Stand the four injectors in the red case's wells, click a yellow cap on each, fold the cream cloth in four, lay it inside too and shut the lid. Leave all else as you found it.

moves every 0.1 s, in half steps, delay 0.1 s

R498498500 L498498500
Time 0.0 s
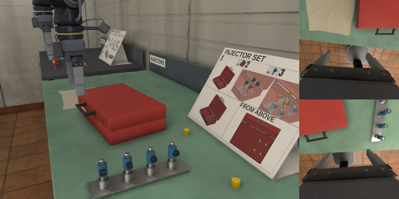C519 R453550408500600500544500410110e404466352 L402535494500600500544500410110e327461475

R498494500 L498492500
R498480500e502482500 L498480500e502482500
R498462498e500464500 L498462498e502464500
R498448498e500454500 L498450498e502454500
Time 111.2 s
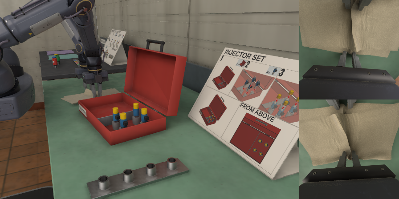C519 R436599533500600500585500553008e440489474 L419599560500600499416500446010e377480587

R498500498500500500495 L496500499502500500492
R498498498 L498498500
R499498496
R499498496 L498498500500500500495
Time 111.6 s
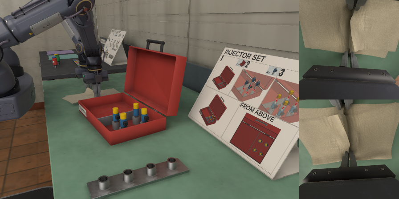C519 R436599533500600500585500553003e440489474 L419599560500600500416500446007e377480587

hold
hold
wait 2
R498468498500500500497 L498468500500500500504
R498434498 L498434500
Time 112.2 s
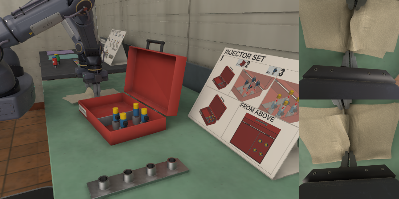C519 R436599533500600500585500553003e440488473 L419599560500600500416500446003e376479587

R498404498 L498406500
R498400498500500500504 L496400497
R496394497 L497394495
R491396493e479454463 L491394491
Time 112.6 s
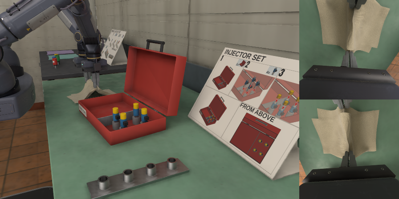C519 R436577533500600500585500552002e436477466 L419577560500600500416500446003e365467585

R472408474e476452454 L472408474
R452428454 L450428454
R433452435 L432452437
R422472426 L424470428
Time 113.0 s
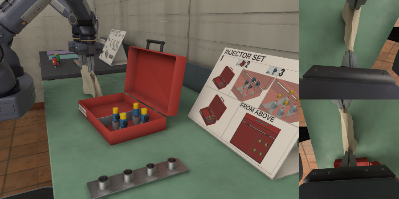C519 R430563527501600500585500552002e430466456 L413563554500600500416500446003e353458579

R417482421 L419480421
R421482420 L421484418500502502500
R437486410 L439486410
R458488399 L460488399e521494479
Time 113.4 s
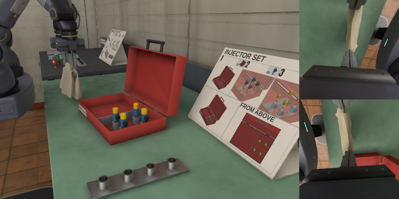C519 R414559511501600500585499553002e420456443 L397559538500600500415500447003e346452572

R495494394 L495492394
R525496397 L526498395
R547500400 L547502398
R555502401 L555502401
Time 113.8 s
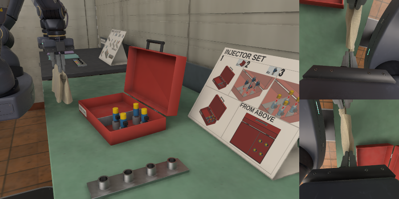C519 R416557487500600500585500553002e408451425 L399558514499600500415499447003e362454566

R557502399 L557502401
R557500401 L557502403
R557500403 L559502404
R558502408 L558502408e570534436
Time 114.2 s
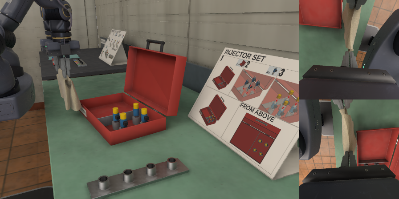C519 R428558467500600500585500552002e396449416 L411558494499600500415499447003e379460553

R555506427 L555506427e556534448
R556510450 L554510449e546534460
R551518483 L551518483
R551524508 L549524507
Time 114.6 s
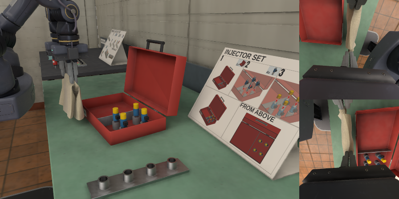C519 R439560455500600500585500552002e398450414 L422560483499600500415499447003e389466544

R552532528 L552532528
R556534535e584540504 L556534535
R557536537 L557538539
R559538539 L559540539
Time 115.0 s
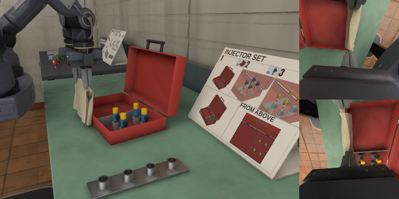C519 R449567461500600500585501553002e414458415 L432566488499600500415499447003e395473546

R559540539 L559540539500500498500
R559542539 L561540541
R557542539 L557542539
R557546537500502498500 L557546537
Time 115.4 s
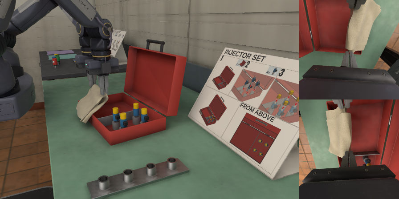C519 R462575468500600500585501553002e428467420 L445575496499600500415499447003e400481548

R558550535 L558552533
R556554529 L556554529e530560502
R551552526 L551554526e528562502
R547550523 L547552525
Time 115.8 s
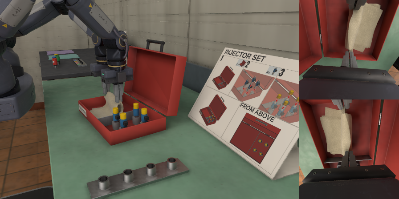C519 R475587475500600500585500552002e439479427 L458587503499600500415499447003e406492548

R541542520 L541542520
R536532517 L534532517
R523518511 L521520511
R507506505500500500520 L507508505500500500519
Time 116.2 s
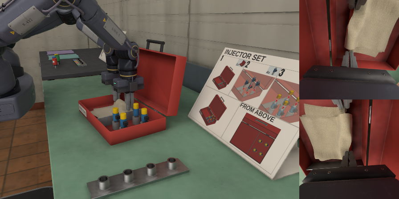C519 R483595479500600500585500552003e445487431 L466595506500600500415500447003e409500547

L498498500
R496498499
R496496499 L498494500
R498494500 L498494500
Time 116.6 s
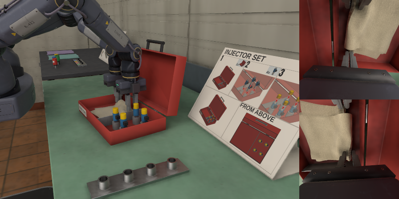C519 R483595479500600500586500552022e445487431 L466595506499600500415499447019e409501547

R498492502 L498494500
L496496499
hold
L498496502
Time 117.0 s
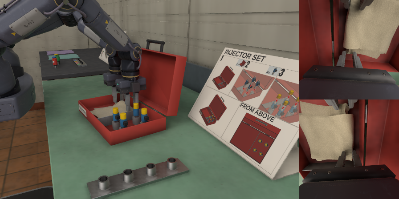C519 R483594479500600500586500552022e445486431 L466594506499600500415499447022e409500547

R498498500
L498498502
hold
hold
R496498501 L496500501
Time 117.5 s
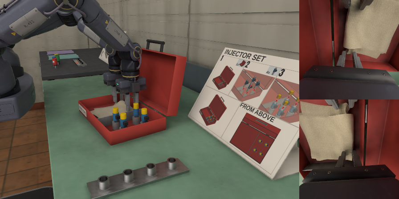C519 R483594479500600500586500552022e445486431 L466594506499600500415499447022e409500547

R495498503 L495500503
L495498503
hold
hold
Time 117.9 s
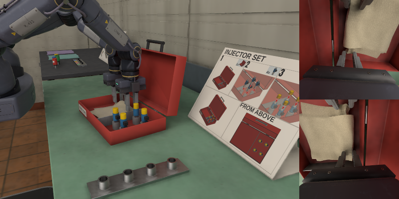C519 R483594479500600500586500552022e445486431 L466594506499600500415499447022e409500547

hold
R498470502 L498470500
R496440499 L496440499
R483414491 L483414491
R470406483 L466406487
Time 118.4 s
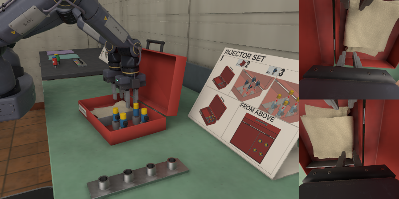C519 R482587479500600500586500552022e441480429 L465587506500600500415500447022e407494548

R464400481500500498500 L445410492
R470400483501500496510e448444468 L430426510500500500519
R491396493503500492500 L419450541e447440557
R513396506505500491500 L420472565500500500500e443452568
